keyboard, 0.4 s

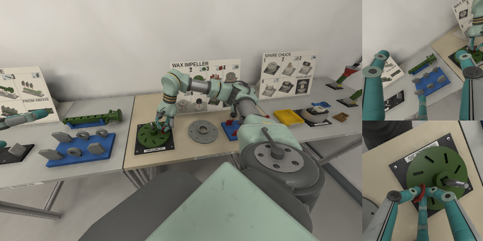R -85 464 399, -22 95 -24, -67 3 74, 5, tips 0 -13 147, 8 5 146, -8 5 146. L -376 171 180, -3 40 92, 100 0 4, 142, tips 0 82 147, 71 -41 147, -71 -41 147. Base. Head -40 46. Camera 520, 0 72 70, 100 0 0

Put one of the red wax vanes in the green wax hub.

R> d2 r16 e1 l1 z13 thumb 0 -7 -1 index 8 4 0 middle -8 4 0
